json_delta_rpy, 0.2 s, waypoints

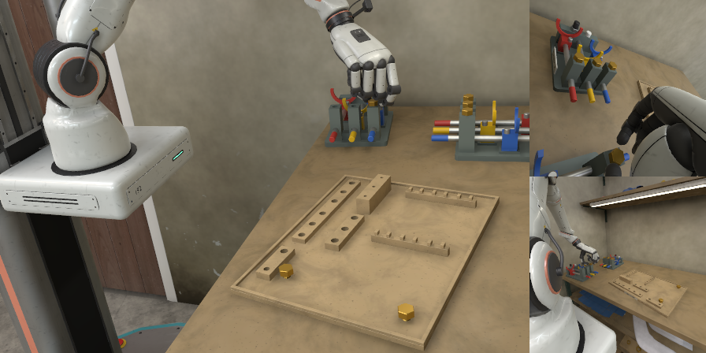R 549 408 95, -1 -1 -100, 77 -64 0, 18, tips 24 38 155, 25 92 157, 9 63 98, -14 57 86, -30 55 77. Base. Camera 798 -847 541, -36 83 -42, 93 34 -13

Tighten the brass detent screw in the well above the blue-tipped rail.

{"arm": {"position": {"x": 0.9, "y": -0.6, "z": 0.4}, "rotation": {"roll": 0.2, "pitch": -0.5, "yaw": 22.5}, "grip": 0.10, "thumb": {"thumb_x": -0.2, "thumb_y": 2.9, "thumb_z": -0.4}, "index": {"index_x": 0.0, "index_y": -0.5, "index_z": 0.0}, "middle": {"middle_x": 0.0, "middle_y": -1.1, "middle_z": 6.7}, "ring": {"ring_x": 0.0, "ring_y": -0.5, "ring_z": 3.8}, "little": {"little_x": 0.1, "little_y": 0.5, "little_z": 6.0}}}
